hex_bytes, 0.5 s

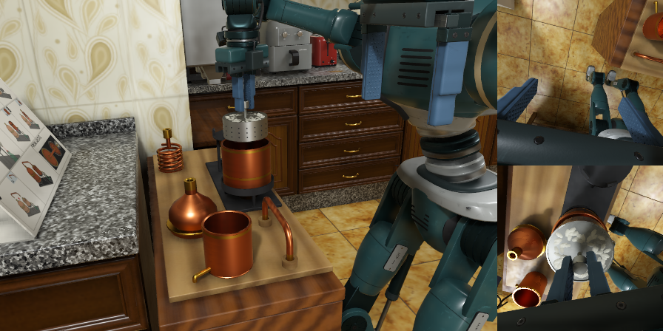R -17 198 869, 0 100 0, 71 0 70, 19. L 155 97 422, 0 100 0, -25 0 97, 110. Base. Camera 435, -1 36 93, 100 4 0

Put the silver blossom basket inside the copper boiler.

8087F5A7F800800800FFE800800800800800800000800800800
